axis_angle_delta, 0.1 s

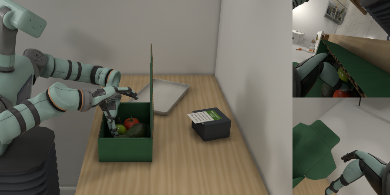R 502 -243 1120, 58 27 -76, 69 32 65, 81, tips 13 -10 103, 18 89 104, 3 90 105. L 467 15 892, 33 -1 -94, 15 99 4, 57, tips 12 -4 105, 18 -74 106, 3 -74 106. Base. Camera 571 -1232 1627, 0 90 -43, 100 0 0

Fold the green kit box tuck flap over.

right position: 0.0 0.0 0.0; thumb: 0.0 0.0 0.0; index: 0.0 0.0 0.0; middle: 0.0 0.0 0.0
left position: 0.0 0.0 2.5; rotation: -0.71 0.71 0.00 0.5; gripper: 5.6; thumb: 0.0 -0.1 0.0; index: 0.0 0.0 0.0; middle: 0.0 0.0 0.0
base: 0.0 0.0 0.0
